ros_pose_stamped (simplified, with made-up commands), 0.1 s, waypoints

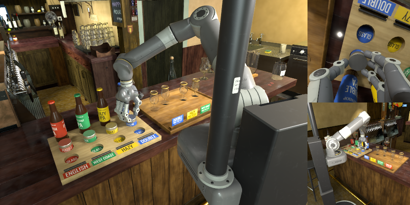R 545 273 76, -1 0 -100, -54 84 0, 54, tips 0 -41 176, 30 22 178, 0 36 178, -30 19 178. Base. Camera -376 403 622, 85 -25 -46, -29 -95 -4
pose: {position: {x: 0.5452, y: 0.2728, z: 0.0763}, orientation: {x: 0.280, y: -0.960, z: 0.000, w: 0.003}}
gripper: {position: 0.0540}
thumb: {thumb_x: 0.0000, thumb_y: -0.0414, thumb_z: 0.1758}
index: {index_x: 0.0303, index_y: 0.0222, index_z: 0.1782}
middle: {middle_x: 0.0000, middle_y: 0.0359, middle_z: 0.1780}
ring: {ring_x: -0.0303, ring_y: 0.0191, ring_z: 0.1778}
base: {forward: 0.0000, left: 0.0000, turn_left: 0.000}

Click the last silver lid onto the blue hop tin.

pose: {position: {x: 0.5455, y: 0.2721, z: 0.0669}, orientation: {x: 0.275, y: -0.961, z: -0.006, w: 0.002}}
gripper: {position: 0.0396}
thumb: {thumb_x: 0.0000, thumb_y: -0.0380, thumb_z: 0.1749}
index: {index_x: 0.0303, index_y: 0.0212, index_z: 0.1781}
middle: {middle_x: 0.0000, middle_y: 0.0352, middle_z: 0.1780}
ring: {ring_x: -0.0303, ring_y: 0.0173, ring_z: 0.1773}
